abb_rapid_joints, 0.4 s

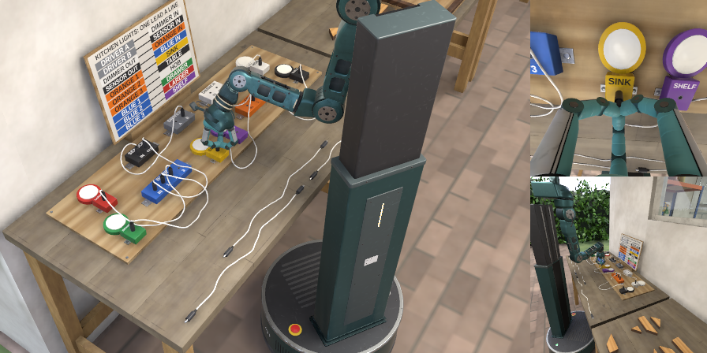R joints -55 2 106 26 -77 140, 248 321 59, 1 2 -100, 11 -99 -2, 0, tips 0 -4 135, 7 4 136, -7 4 136. Torso joints 793. Base. Camera -1083 772 1346, 64 -29 -71, -41 -91 1
MoveAbsJ [-55.0,1.9,106.5,25.9,-76.6,139.6], vmax, fine, tool0;
g_MoveTo 0.0;
Set_thumb [0.0,-4.3,135.3];
Set_index [7.1,4.1,136.0];
Set_middle [-6.9,4.0,136.4];
Set_torso [793.3];
Set_base [0.0,0.0,0.0];

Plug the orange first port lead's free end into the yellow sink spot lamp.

MoveAbsJ [-54.9,2.3,105.1,26.0,-77.1,139.7], vmax, fine, tool0;
g_MoveTo 19.3;
Set_thumb [0.0,9.7,121.3];
Set_index [-15.9,-8.9,112.0];
Set_middle [15.1,-9.0,112.4];
Set_torso [792.0];
Set_base [0.1,0.0,0.0];
